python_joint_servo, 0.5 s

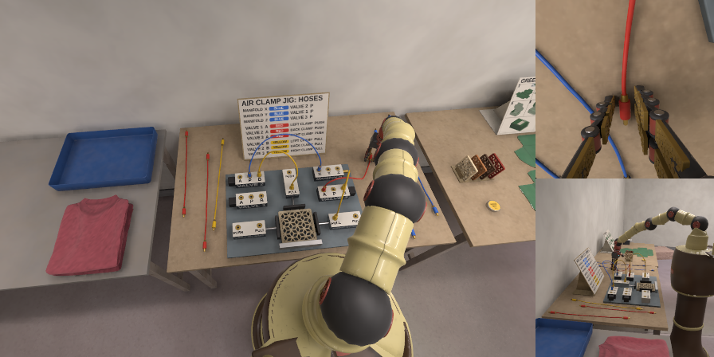R joints 43 75 31 22 1 45 -8, 625 -557 23, 10 -8 -99, 60 80 0, 28. Torso joints 431. Base. Camera 43 165 1107, 49 -14 -86, -29 -96 0
arm.servo_j([0.758, 1.309, 0.536, 0.375, 0.022, 0.786, -0.132])
arm.gripper.move(0.028)
torso.move(0.431)
base.move(0.000, 0.000, 0.000)

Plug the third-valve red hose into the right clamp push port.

arm.servo_j([0.758, 1.311, 0.539, 0.375, 0.017, 0.778, -0.128])
arm.gripper.move(0.000)
